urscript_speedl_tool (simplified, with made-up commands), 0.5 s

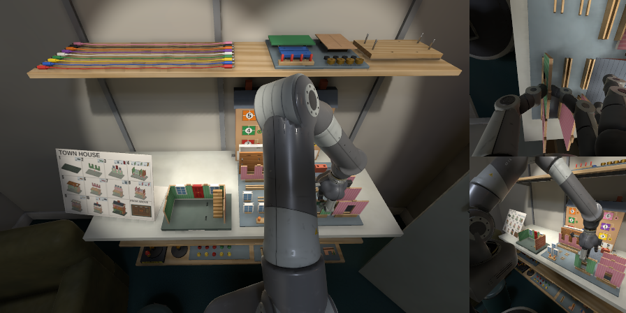R 360 770 519, 0 100 9, -1 -9 100, 0, tips 0 -12 175, 30 108 170, 0 11 177, -30 108 170. Base. Camera 890, 0 70 72, 100 0 0

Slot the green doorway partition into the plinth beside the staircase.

speedl(in_tool([0.080, 0.013, -0.096, -0.03, 0.04, -0.30]), a=5)
rq_move(255)
set_thumb([0.000, 0.000, 0.000])
set_index([0.000, -0.014, 0.006])
set_middle([0.000, 0.000, 0.000])
set_ring([0.000, -0.013, 0.008])
set_base([0.000, 0.000, 0.000])
